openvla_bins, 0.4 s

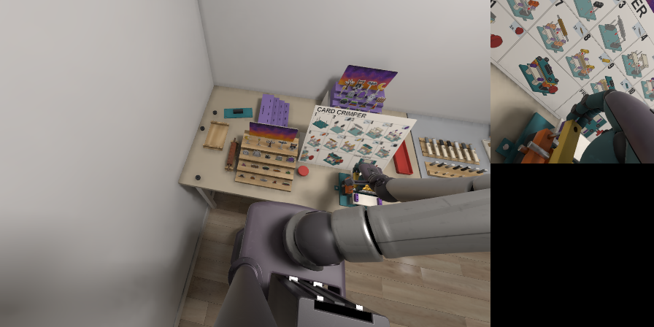R 486 69 794, 17 44 88, 19 -89 41, 67, tips 15 3 124, 24 85 125, 6 85 125, -10 43 56, -22 42 51. Base. Camera 881, 0 -43 -90

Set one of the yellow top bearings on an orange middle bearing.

128 131 134 128 130 127 139 128 128 128 128 128 128 128 128 128 128 128 128 128 128 128 128 128 128
